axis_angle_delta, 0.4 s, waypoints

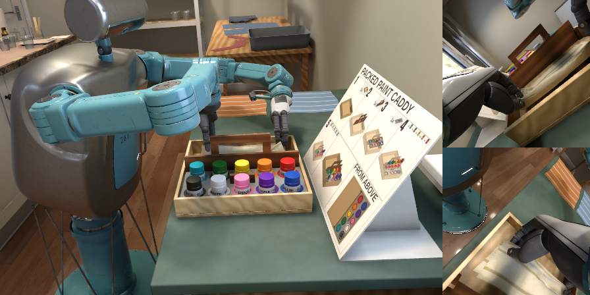R 411 -11 55, 6 -42 -91, -13 90 -42, 8, tips 15 37 124, 21 59 125, 4 60 125. L 612 27 55, 6 -41 -91, -13 90 -42, 4, tips 16 -38 124, 21 -58 126, 4 -57 125. Base. Camera 653 -979 518, -19 89 -42, 98 17 -7

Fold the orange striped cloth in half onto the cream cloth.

right position: 0.0 -0.2 0.3; rotation: 0.96 0.27 0.01 2.0; gripper: 2.6; thumb: 0.0 -1.2 0.1; index: 0.0 1.0 0.1; middle: 0.0 0.9 0.0
left position: 0.1 -0.3 0.0; rotation: 0.96 0.28 -0.01 2.0; gripper: 2.3; thumb: -0.1 1.3 0.1; index: 0.0 -1.1 0.0; middle: 0.0 -1.2 0.0
base: 0.0 0.0 0.0
